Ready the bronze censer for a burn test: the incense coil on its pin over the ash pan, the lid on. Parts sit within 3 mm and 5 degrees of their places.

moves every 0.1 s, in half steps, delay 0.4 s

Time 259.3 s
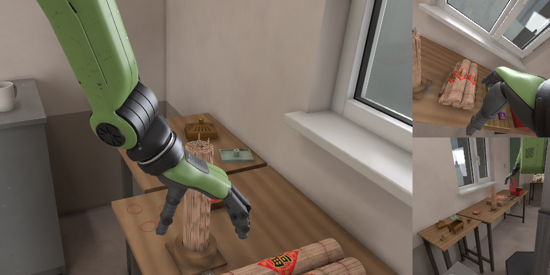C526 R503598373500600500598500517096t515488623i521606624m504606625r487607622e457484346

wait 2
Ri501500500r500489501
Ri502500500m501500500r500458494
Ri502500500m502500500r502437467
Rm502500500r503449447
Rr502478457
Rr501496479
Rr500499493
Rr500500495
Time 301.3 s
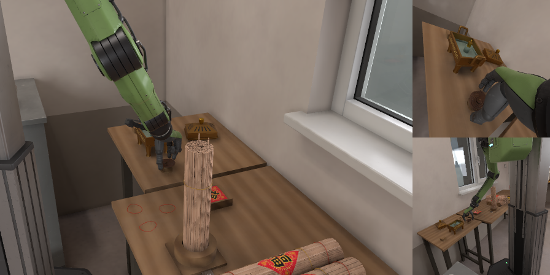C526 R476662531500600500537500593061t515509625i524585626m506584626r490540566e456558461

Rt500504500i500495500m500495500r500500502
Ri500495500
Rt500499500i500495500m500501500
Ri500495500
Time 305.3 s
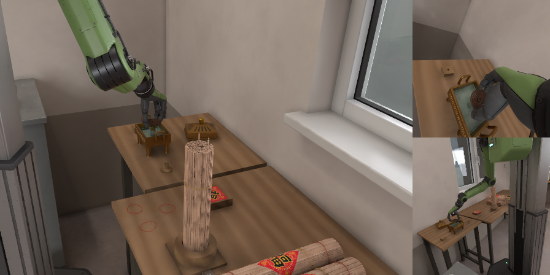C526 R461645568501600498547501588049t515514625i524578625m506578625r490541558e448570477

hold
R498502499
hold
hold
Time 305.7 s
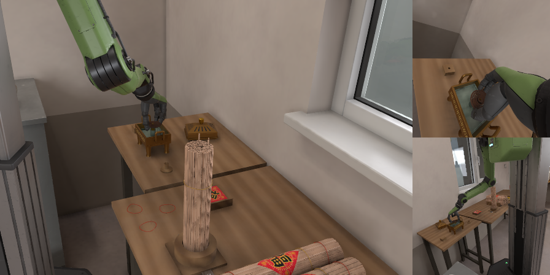C526 R461647568501600498547501588049t515514625i524578625m506578625r490541558e447571478

hold
Rt501506500i499497500m500497500r500501500
Rt500502500i500499500m500499500
Rt500499500i500501500m500501500r500499500
Rt500498500i500502500m500502500r500499500
Rt500497500i500504500m500504500
Ri500504500m500504500r500500503
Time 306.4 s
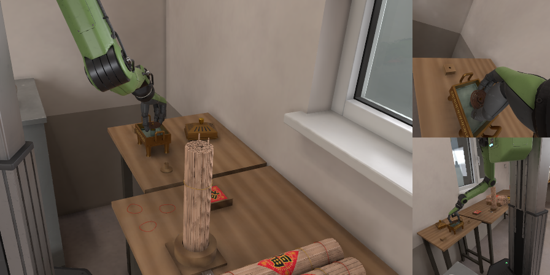C526 R461648568501600498546501589049t516514625i524578625m506578625r490541557e447571478

Ri500503500m500503500r500499506
R499498502
R500486500502502501500m500501500r500500505
R502470501t500504500i500496500m500496500r500500503
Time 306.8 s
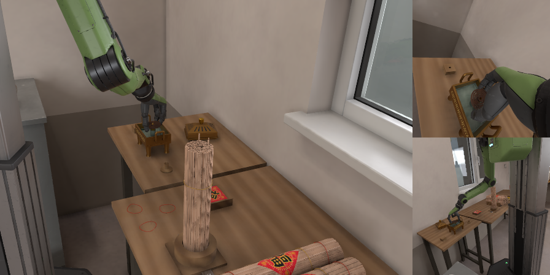C526 R461648568501600498546501589053t516512625i524580625m506580625r490541558e447571478

R516456509503506499500t500512500i500488500m500489500
R534452523503512497500t500504500i500498500m500498500
R557470539503520497500i500498500m500498500r500500501
R575490553502526496500t499504500i500496500m500496500
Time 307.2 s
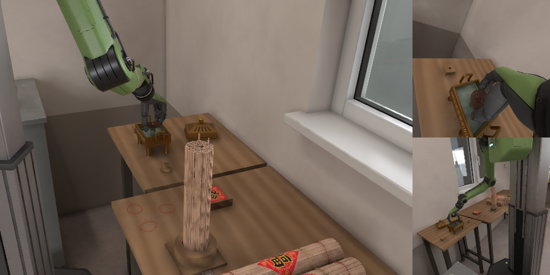C526 R461647568501600499547500589057t515510625i524583625m506583625r490540564e448571478

R581500560501528498500t500504500i500495500m500495500
R581500560501526498500t500505500i500495500m500495500
R582498558502524496500t500504499
R584498557502524496500t500508498i499496499m500496499r500500497
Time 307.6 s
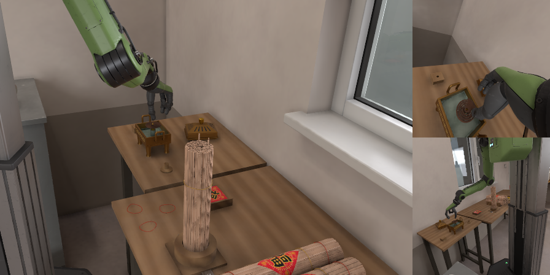C526 R468638572503600501554498584046t515516625i524578625m506578625r490540566e453568480

R583500555503524499500t500501500i499500500m500499500r500500499
R578506552502522501500i500501500m500501500r500500501
R558520537501518503500r500500502
R535532519500514504500m500501500r500500501
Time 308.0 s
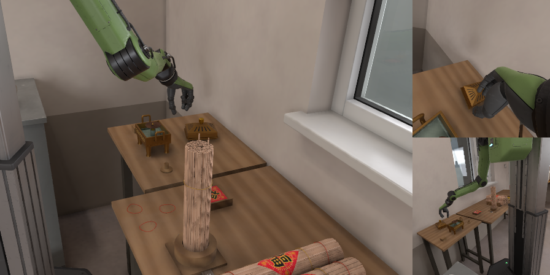C526 R485639585504600501570496572035t515521625i524571625m506572625r490540566e456569496

R516532504498510506500
R504522500498506504500
R501510498
hold
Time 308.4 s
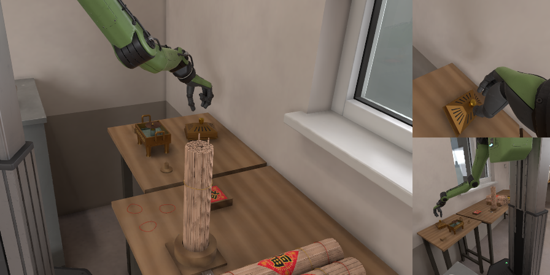C526 R501642596503600501580497559033t515523625i523571625m506571625r490540566e457567515

R501500498500500500500
hold
R500502500
R500510500500498500500
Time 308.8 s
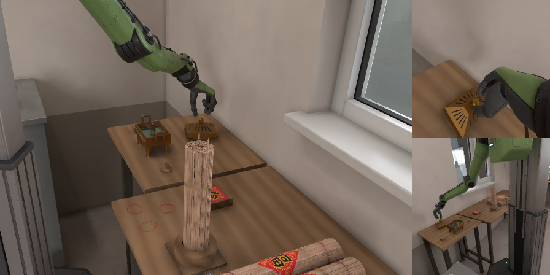C526 R503647597500600500583500555034t515523625i524571625m506571625r490540566e455566522

R498522499500494500500t500505500i500496500m500496500
R499526497500492500500m500495500
R499526497500494500500t500502500i500498500m500498500
R500522500500496500500t500507498i500498499m500498499r500500499
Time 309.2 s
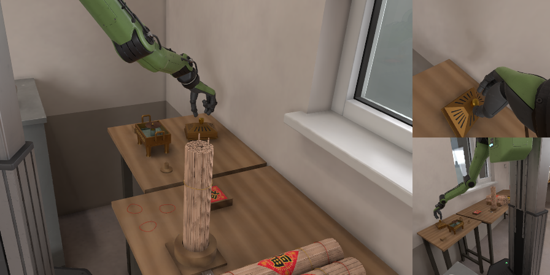C526 R503647596500600500583500555034t515523625i524571625m506571625r490540566e455566522

R500514500500496500500t500501500i500498500m500499500r500500499
R500506500r500501500
Rr500500501
Rt500499500
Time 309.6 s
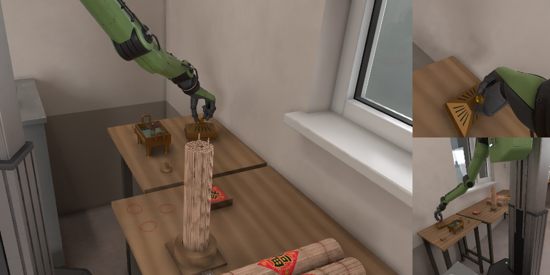C526 R503653596500600500581500559026t515527625i524568625m506568625r490540566e454566525

Rt500504500i500496500m500496500
Rt500506500m500495500
Ri500495500m500495500
Rt500505500i500495500m500495500
Rt500500499i500495500m500495500
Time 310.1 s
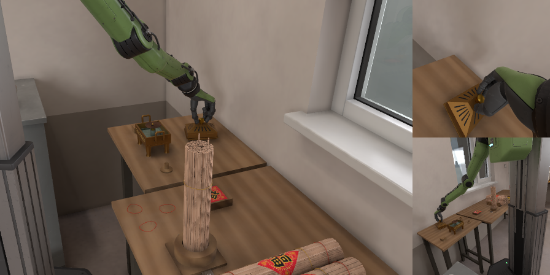C526 R503654596500600500580500560024t515528625i524566625m506567625r490540566e453565527

Rt500505498i500498499m500498499r500500499
Rt501513496i499496498m499496497r500500497
Rt502522493i498493497m499493496
Rt502522492i498492497m499492496r500500497
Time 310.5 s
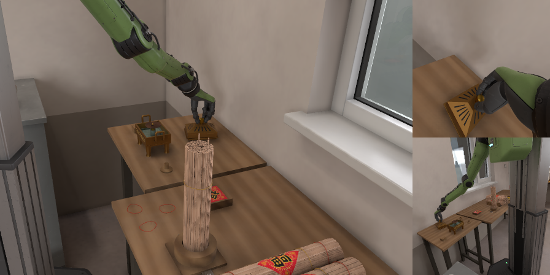C526 R503654596500600500580500560015t515532625i524561626m506562626r490540567e453565527

R500500500t502520493i498491497r500500497
Rr500500497
Rr500500497
Rr500500497
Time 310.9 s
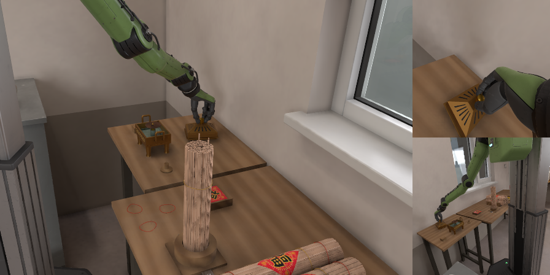C526 R503654596500600500580500560012t515534624i524561625m506560625r490540563e453565527

R500498500
R500488500r500501497e500490500
R500472500e500474500
R499458502e499460502
R497452501i499490496r500501499e501460498
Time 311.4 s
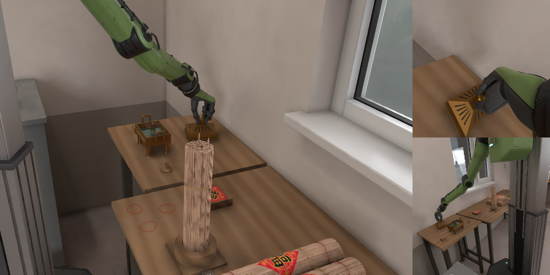C526 R503654596500600500580500560011t515534624i523561625m505560625r490540560e453565527

R498462499e501468498
hold
hold
hold
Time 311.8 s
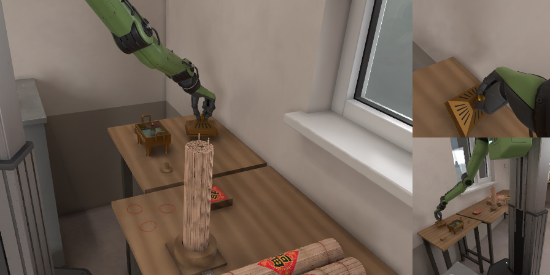C526 R503650596500600500580500560012t515534624i523561625m505560625r490541557e453560527

hold
hold
B500500502
B500500511
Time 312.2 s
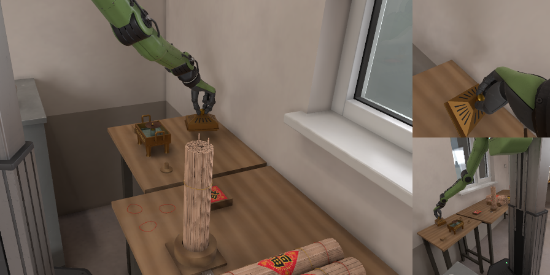C526 R503645596500600500580500560011t515534624i524561625m505560625r490542556e453556527

B500500528
R497496503 B500500546
R493496506 B500500557
B500500558
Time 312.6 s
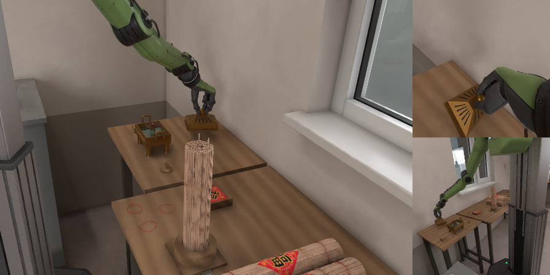C526 R503645596500600500580500560011t515534624i524560625m505560625r490542556e453556527

B500500552
B500500538
R503498497 B500500519
R503498497
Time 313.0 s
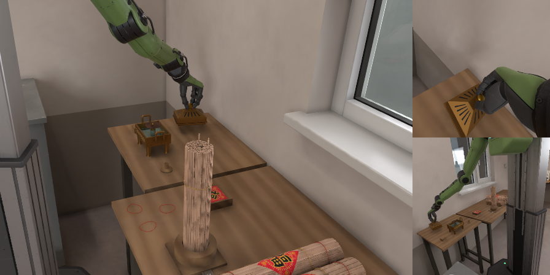C526 R488645612500600500572500569011t515534624i524560625m505560625r490542556e447556537

R503498497
hold
hold
hold
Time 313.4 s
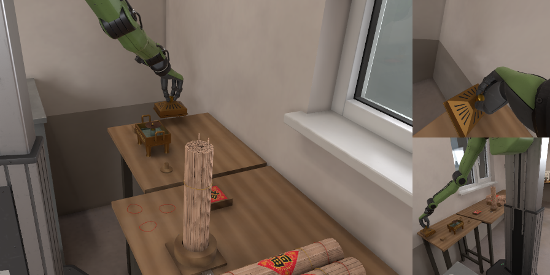C526 R472645625500600500563500578011t515534624i524560625m505560625r490542556e440556546

R500482500500506500500
R503464497499514502500
R504446491499522502500
R500438480498528504500
